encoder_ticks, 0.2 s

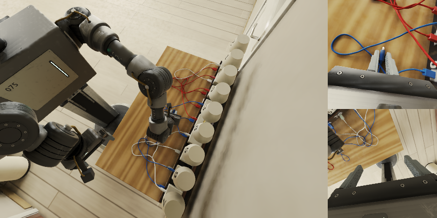R joints 124 6 -101 102 -75 32 -172, 456 -31 1210, 0 0 -100, 0 -100 0, 110. L joints 87 6 -144 73 -77 12 89, 489 342 867, -25 59 -76, 92 39 0, 18. Torso joints 825. Camera 668 110 1728, -26 23 -94, 74 67 -4
3464,2111,896,3211,1198,2410,86,110,3034,2114,407,2882,1172,2190,3064,18,825

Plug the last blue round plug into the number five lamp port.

3464,2111,896,3210,1198,2410,86,110,3034,2115,407,2881,1172,2190,3063,0,825
